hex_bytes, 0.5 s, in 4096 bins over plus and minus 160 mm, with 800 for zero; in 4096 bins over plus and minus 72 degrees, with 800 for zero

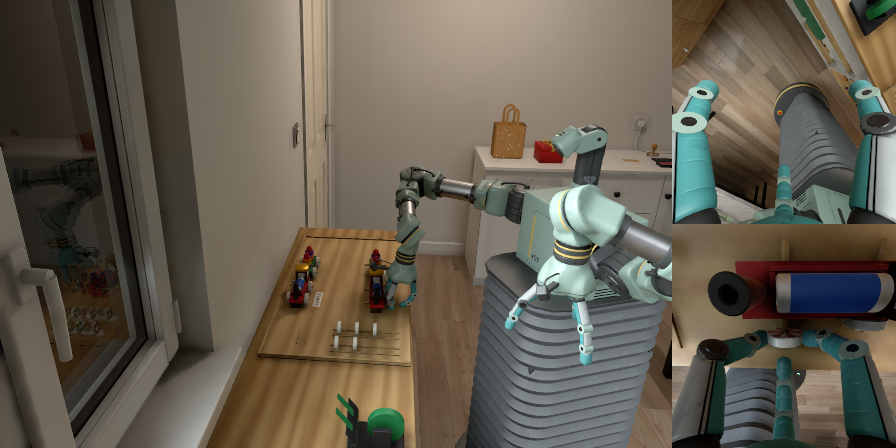R 186 884 1459, -14 99 1, 56 7 83, 34, tips 0 -27 147, 25 15 147, -17 10 144. L 406 566 835, 0 100 0, -96 0 29, 142, tips 0 82 147, 71 -41 147, -71 -41 147. Base. Camera 1697, 0 39 92, 100 0 0

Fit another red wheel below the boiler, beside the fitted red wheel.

8357F080B800800800C388007E780482382180B7D8819810800800800800800800000800800800800800800800800800800800800
